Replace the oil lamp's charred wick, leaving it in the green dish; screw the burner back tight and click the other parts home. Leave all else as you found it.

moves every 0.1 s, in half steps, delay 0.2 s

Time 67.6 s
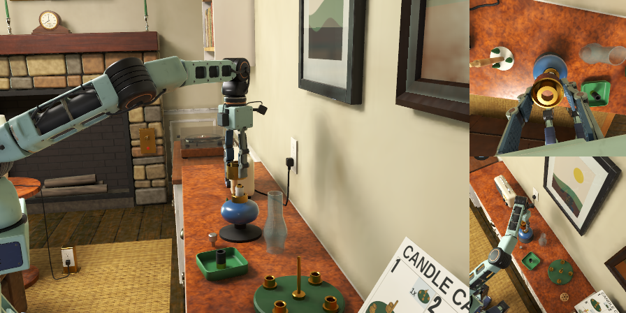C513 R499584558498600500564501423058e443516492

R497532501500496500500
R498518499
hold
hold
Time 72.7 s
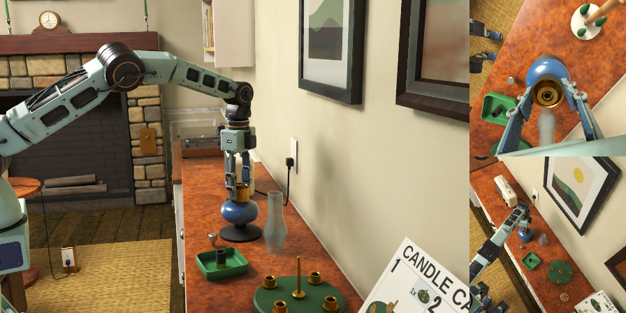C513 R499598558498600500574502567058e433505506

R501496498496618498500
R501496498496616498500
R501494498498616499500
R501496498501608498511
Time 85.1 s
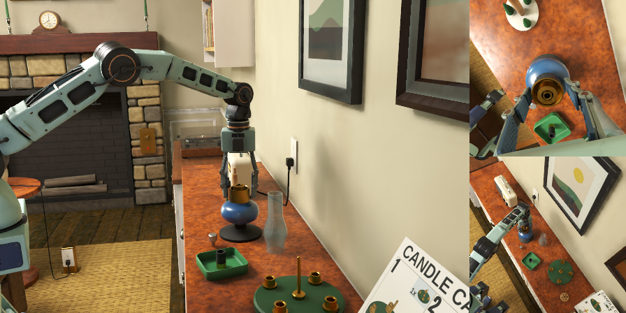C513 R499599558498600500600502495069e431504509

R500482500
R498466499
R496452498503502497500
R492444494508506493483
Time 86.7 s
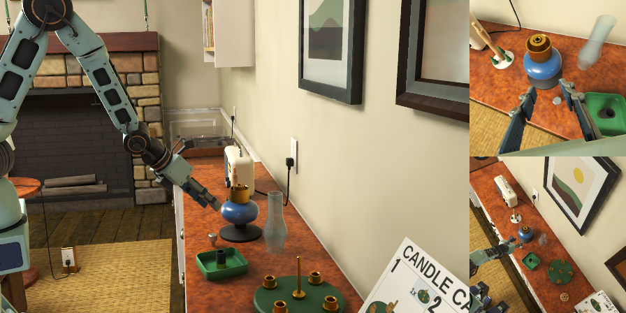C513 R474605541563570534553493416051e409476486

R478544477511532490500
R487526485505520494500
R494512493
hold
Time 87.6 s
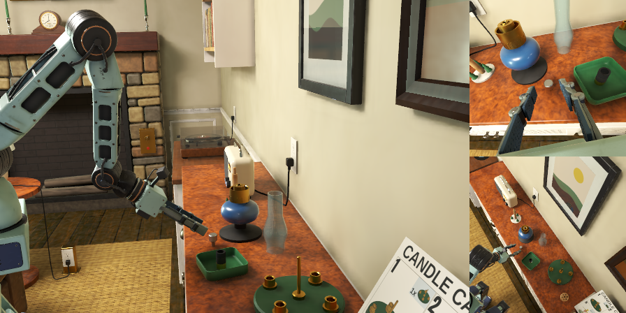C513 R469615535576561522528499404051e423488494

R527526503
R532528506e533532491
R526524505e530530483
R516516503e520522485
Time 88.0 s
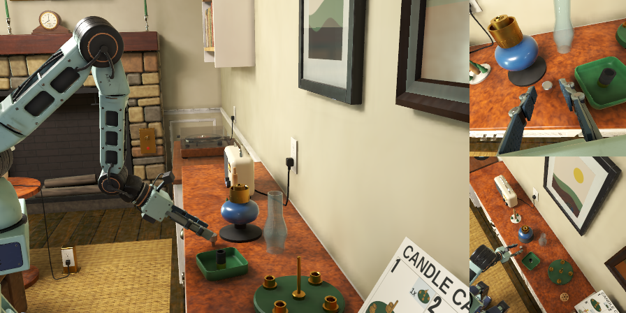C513 R475621536576561522528499404051e429494493

R508506501e509510491
Re502502495
hold
R500500500500500500461
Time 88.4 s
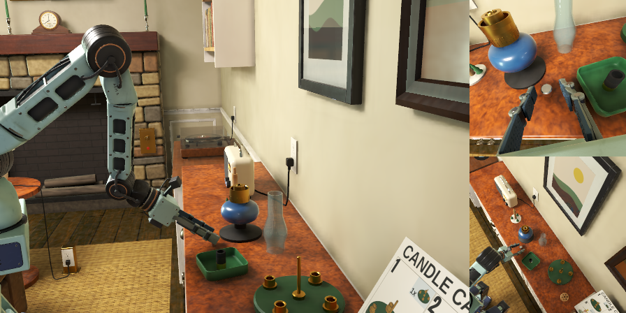C513 R476622536576561522528499404051e431497491

hold
hold
hold
hold
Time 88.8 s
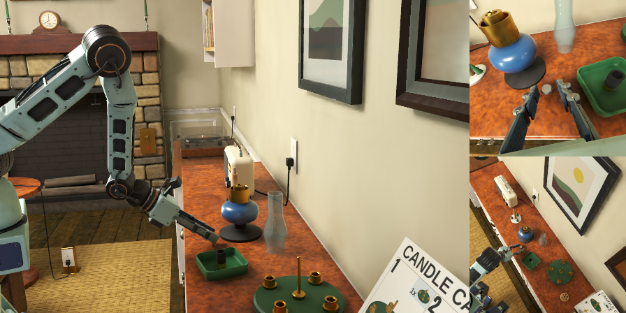C513 R476622536576561522528499404027e431497491

hold
R498498499
R498490499
R500476500
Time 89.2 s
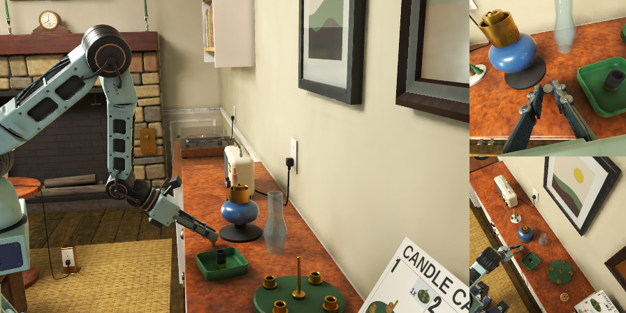C513 R476622536576561522528499404023e431497491

R502458501
R500446500
R497454501
R499470502
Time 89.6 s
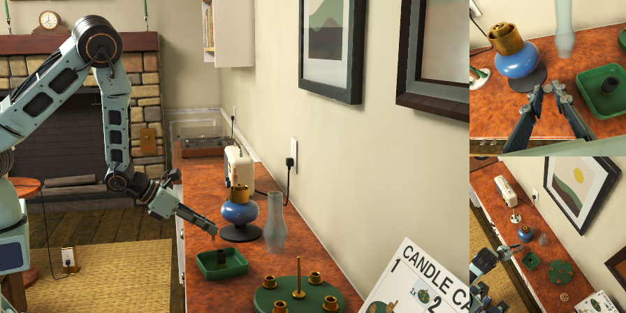C513 R476614536576561522528499404023e424488489

R502486501500502500500
hold
R500500500
hold
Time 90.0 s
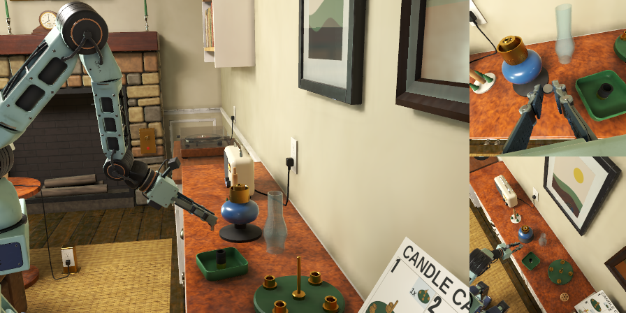C513 R476610537576561521528499404023e420485489

R500498500
R502488501500498500500
R505472504
R512450512501494498500
R521430521501490498500
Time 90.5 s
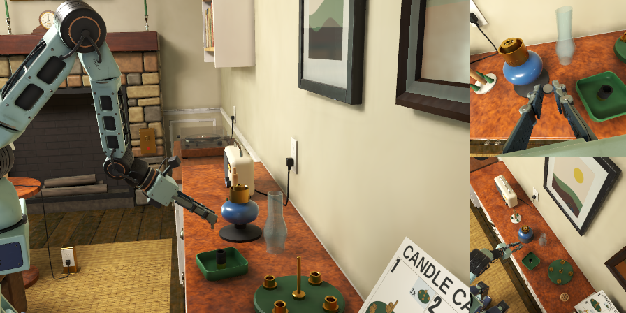C513 R477607537576561522529499404023e418482488

R531420529503486497500
R536418536502484496500
R542420543502482496500
R545424546502484495500
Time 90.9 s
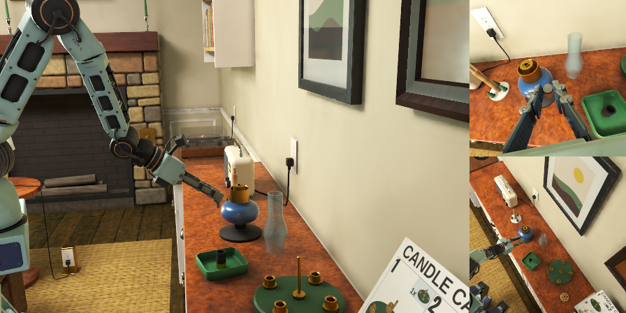C513 R484588544574559531539499408023e405473485

R547436547502486495500
R544452548502488496500
R533482539502490496500
R522508525
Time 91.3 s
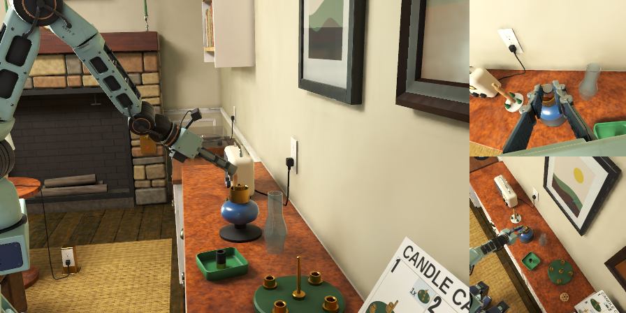C513 R493577554572557539548499412023e401471484

R512522512501498498500
R503526503
R500516500
hold
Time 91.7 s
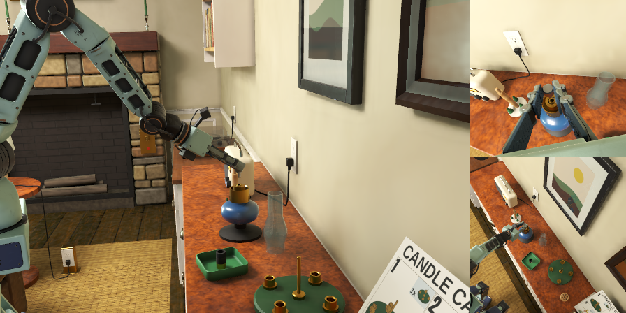C513 R496580557572556541550499413023e407474484

hold
hold
R498500499
R496502498
R496506498
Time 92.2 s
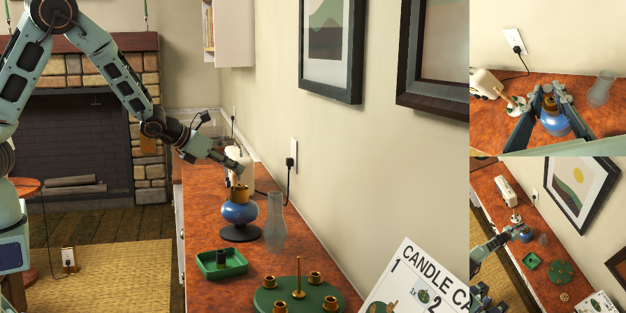C513 R496581557572556541550499413023e407475484

R498510499
R500510500
R500510500
R500512500
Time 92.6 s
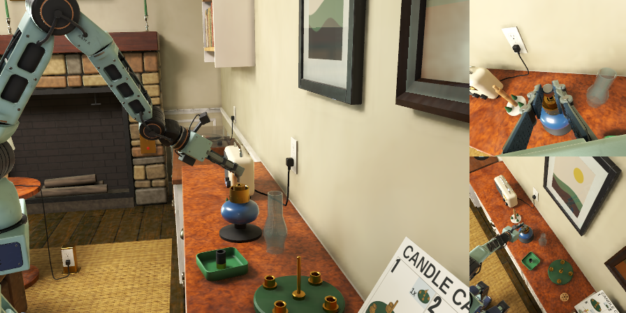C513 R495582557572556541550499413023e408476484

R500512500
R500512500
R498510499
R498512499
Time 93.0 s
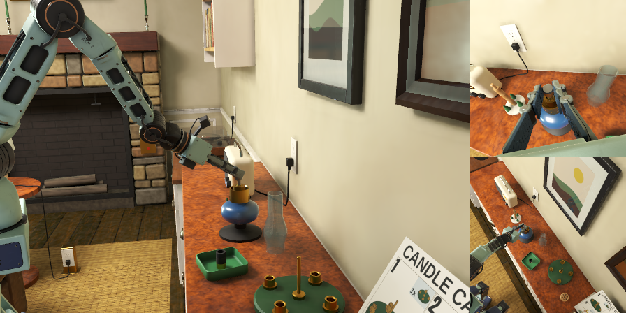C513 R495585557572556541550499413023e411477484

R500512500
R500512500
R500514500
R500520500
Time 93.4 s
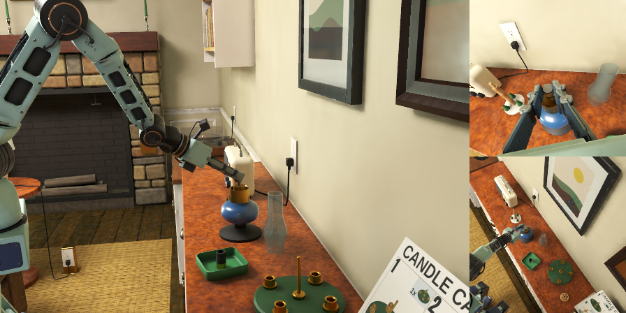C513 R495586557572555541550499413023e412478484

R501522498
R499518497
R497522497
hold
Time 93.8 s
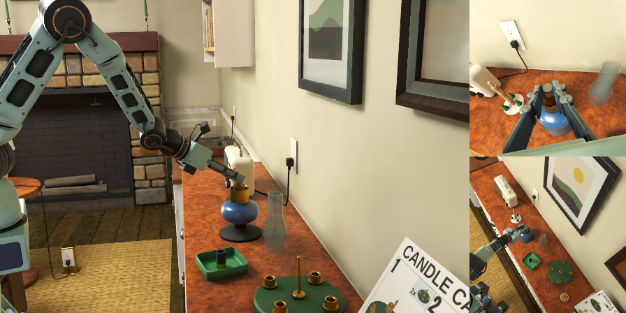C513 R496588557573555541550499413023e414480484

R500500500499500502500
R498500499498500504500
hold
hold
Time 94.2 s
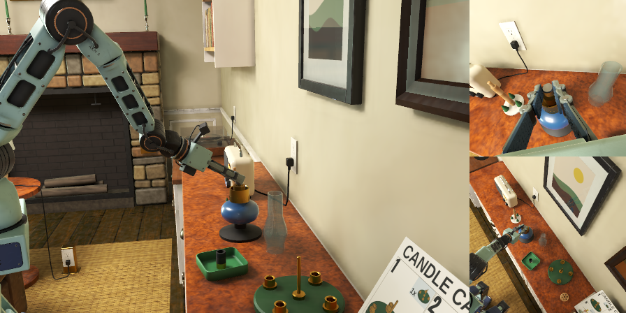C513 R496588557572555541550500413023e414479484

hold
hold
R497500497497500501518
hold
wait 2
